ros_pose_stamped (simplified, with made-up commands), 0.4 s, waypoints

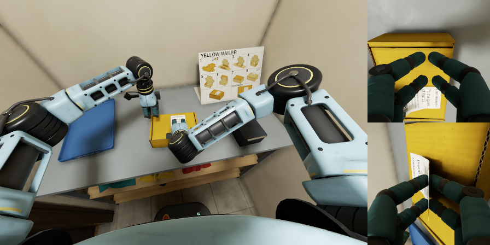R 462 -21 930, 78 0 -62, -62 -2 -78, 0, tips 19 -6 130, 19 6 129, -19 5 129, -19 -6 129. L 531 96 956, -1 -1 -100, 100 -2 -1, 2, tips 19 7 131, 19 -12 131, -19 -9 131, -19 12 131. Base. Head -6 52. Camera 130 -9 1392, 61 -6 -79, -10 -99 0
right_pose: {position: {x: 0.4618, y: -0.0212, z: 0.9298}, orientation: {x: -0.643, y: 0.630, z: -0.309, w: 0.306}}
right_gripper: {position: 0.0000}
right_thumb: {thumb_x: 0.0187, thumb_y: -0.0056, thumb_z: 0.1297}
right_index: {index_x: 0.0186, index_y: 0.0059, index_z: 0.1293}
right_middle: {middle_x: -0.0186, middle_y: 0.0052, middle_z: 0.1286}
right_ring: {ring_x: -0.0186, ring_y: -0.0060, ring_z: 0.1293}
left_pose: {position: {x: 0.5310, y: 0.0956, z: 0.9560}, orientation: {x: -0.713, y: -0.701, z: 0.009, w: 0.001}}
left_gripper: {position: 0.0024}
left_thumb: {thumb_x: 0.0187, thumb_y: 0.0067, thumb_z: 0.1311}
left_index: {index_x: 0.0186, index_y: -0.0119, index_z: 0.1307}
left_middle: {middle_x: -0.0186, middle_y: -0.0087, middle_z: 0.1312}
left_ring: {ring_x: -0.0186, ring_y: 0.0123, ring_z: 0.1307}
base: {forward: 0.0000, left: 0.0000, turn_left: 0.000}
head: {pan: -0.103, tilt: 0.908}

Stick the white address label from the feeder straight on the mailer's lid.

right_pose: {position: {x: 0.4590, y: -0.0201, z: 0.9274}, orientation: {x: -0.642, y: 0.629, z: -0.311, w: 0.308}}
right_thumb: {thumb_x: 0.0187, thumb_y: 0.0026, thumb_z: 0.1260}
right_index: {index_x: 0.0186, index_y: -0.0072, index_z: 0.1223}
right_middle: {middle_x: -0.0186, middle_y: -0.0086, middle_z: 0.1208}
right_ring: {ring_x: -0.0186, ring_y: 0.0090, ring_z: 0.1213}
left_pose: {position: {x: 0.5330, y: 0.0911, z: 0.9560}, orientation: {x: -0.707, y: -0.707, z: -0.002, w: 0.000}}
left_gripper: {position: 0.0000}
left_thumb: {thumb_x: 0.0187, thumb_y: 0.0048, thumb_z: 0.1311}
left_index: {index_x: 0.0186, index_y: -0.0055, index_z: 0.1309}
left_middle: {middle_x: -0.0186, middle_y: -0.0042, middle_z: 0.1312}
left_ring: {ring_x: -0.0186, ring_y: 0.0061, ring_z: 0.1308}
base: {forward: 0.0003, left: -0.0001, turn_left: 0.000}
